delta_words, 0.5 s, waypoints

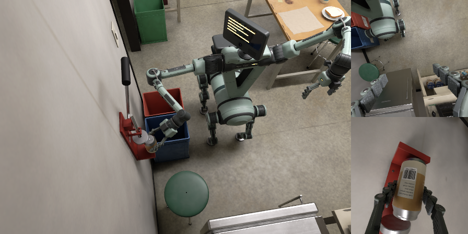R -192 1157 486, -77 49 -42, 48 0 -88, 63. L 643 979 649, 0 100 0, 99 0 15, 116. Camera 2095, -4 87 49, 100 5 0

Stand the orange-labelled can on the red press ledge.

R left 37 down 13 near 1 tipleft 1 close 6 L right 0 tipaway 0
